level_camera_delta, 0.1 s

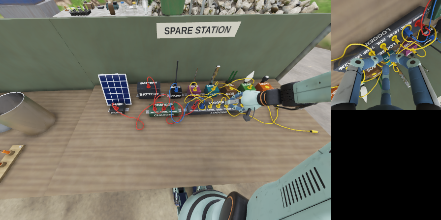R 351 458 375, -28 81 52, -51 -58 63, 21, tips 0 -18 147, 16 9 147, -16 9 147. Base. Head -3 54. Camera 582, 0 81 58, 100 0 0

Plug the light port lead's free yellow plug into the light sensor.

R507489494488480481499t500500500i500500500m500500500 E500499
